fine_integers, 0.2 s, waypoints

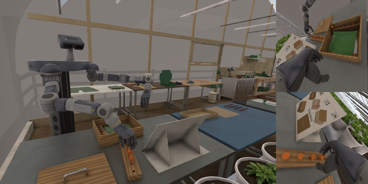R 706 -258 126, 1 2 -100, 98 20 2, 35, tips 15 22 124, 24 72 125, 6 71 125, -10 40 66, -21 39 60. L 614 229 199, -1 0 -100, -9 100 0, 58, tips 15 -10 124, 21 -83 125, 4 -84 125, -13 -84 122, -28 -85 109. Base. Camera 1006 -855 589, -37 90 -23, 92 39 3
70558,-25802,12556,-19817,-24373,-368,3500,1529,2155,12426,2404,7169,12492,616,7141,12515,-965,4024,6599,-2103,3929,5959,61421,22938,19925,1445,-31308,-13,5822,1537,-1001,12392,2090,-8283,12515,413,-8363,12503,-1267,-8364,12165,-2773,-8539,10917,0,0,0

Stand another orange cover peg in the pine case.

73601,-27344,11729,-20839,-23478,-109,3503,1533,2119,12460,2324,7157,12544,613,7067,12518,-970,4020,6609,-2074,3933,5963,61429,22973,19891,1448,-31301,-4,5889,1542,-980,12390,2094,-8288,12512,416,-8369,12499,-1291,-8315,12218,-2810,-8505,10914,-3,1,0
